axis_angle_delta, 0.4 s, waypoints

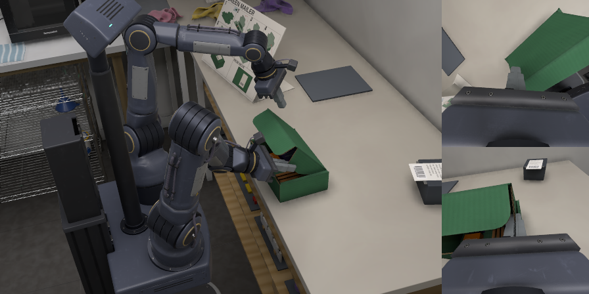R 428 -108 116, 91 -3 -42, -5 -100 -4, 2. L 477 66 216, 36 0 -93, -69 -67 -26, 0. Base. Camera -80 -1201 1109, 22 77 -60, 95 -32 -7

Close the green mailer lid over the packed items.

right position: 0.0 0.0 0.0; rotation: 0.45 -0.89 -0.05 0.5; gripper: 0.0
left position: 3.2 -5.6 -5.7; rotation: 0.27 0.41 -0.87 18.7; gripper: 0.0
base: 0.0 0.0 0.0
